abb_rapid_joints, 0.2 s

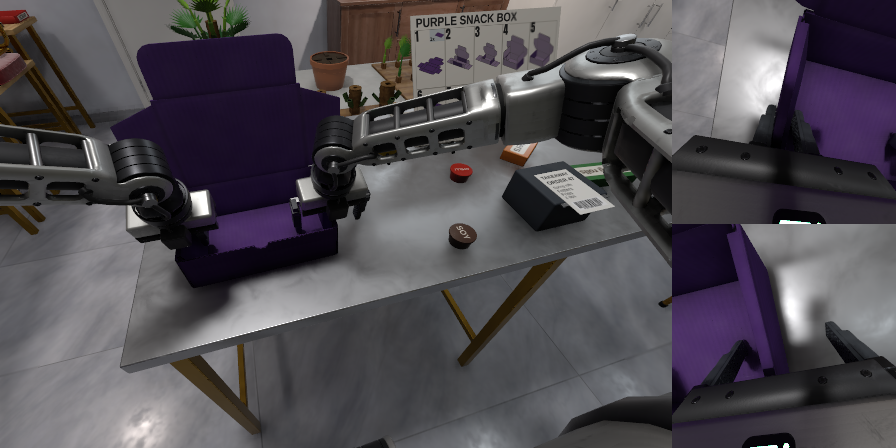R joints 90 30 -110 93 -107 64 -112, 514 -125 18, 28 0 -96, 2 -100 1, 110. L joints 104 24 -126 96 -103 55 -102, 515 121 36, 34 4 -94, 1 -100 -3, 24. Torso joints 365. Base. Camera 114 -22 439, 66 -20 -73, -28 -96 0
T_ROB_R: MoveAbsJ [90.3,30.5,-109.8,93.1,-106.8,63.8,-112.1], vmax, fine, tool0;
T_ROB_R: g_MoveTo 109.8;
T_ROB_L: MoveAbsJ [103.8,24.5,-125.9,96.4,-102.6,54.9,-101.9], vmax, fine, tool0;
T_ROB_L: g_MoveTo 24.0;
Set_torso [365.4];
Set_base [0.0,0.0,0.0];

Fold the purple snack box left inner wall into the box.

T_ROB_R: MoveAbsJ [89.6,29.5,-110.6,92.3,-107.9,63.7,-111.4], vmax, fine, tool0;
T_ROB_R: g_MoveTo 110.0;
T_ROB_L: MoveAbsJ [102.7,24.0,-126.6,95.3,-103.4,56.0,-102.0], vmax, fine, tool0;
T_ROB_L: g_MoveTo 14.0;
Set_torso [364.3];
